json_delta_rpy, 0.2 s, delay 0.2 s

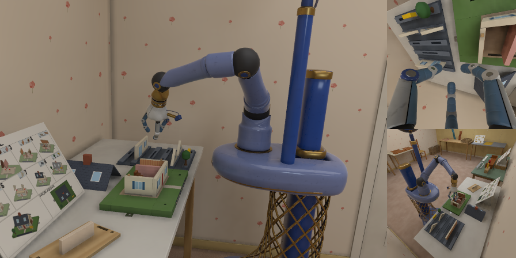R 478 59 188, 20 -43 -88, 64 74 -21, 42, tips 0 -29 147, 25 15 147, -25 14 147. Base. Camera 157 1310 522, 12 -96 -24, -99 -14 5

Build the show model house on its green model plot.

{"arm": {"position": {"x": 3.7, "y": -8.7, "z": -3.0}, "rotation": {"roll": 2.5, "pitch": -3.1, "yaw": -7.2}}}
